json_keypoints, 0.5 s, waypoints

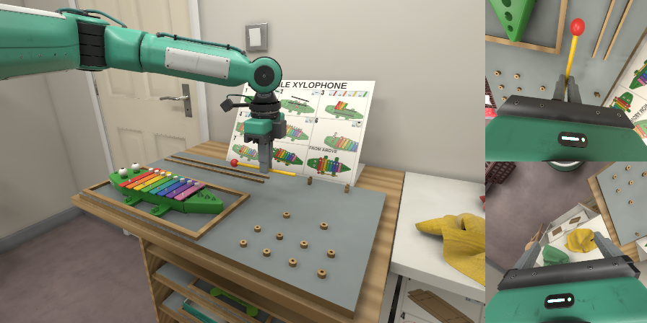R 576 -154 280, 0 0 -100, 10 100 0, 110. L 611 301 95, 1 0 -100, 95 30 1, 7. Base. Camera 197 -109 336, 60 72 -36, 76 -65 -4
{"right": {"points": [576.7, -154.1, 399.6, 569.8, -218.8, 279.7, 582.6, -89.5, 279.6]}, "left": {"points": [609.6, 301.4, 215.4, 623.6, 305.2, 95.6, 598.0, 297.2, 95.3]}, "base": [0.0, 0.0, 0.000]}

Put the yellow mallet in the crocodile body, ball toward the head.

{"right": {"points": [576.7, -153.3, 401.5, 570.1, -218.1, 281.6, 582.9, -88.7, 281.5]}, "left": {"points": [440.2, 402.1, 216.7, 450.1, 404.9, 96.7, 431.0, 398.9, 96.7]}}
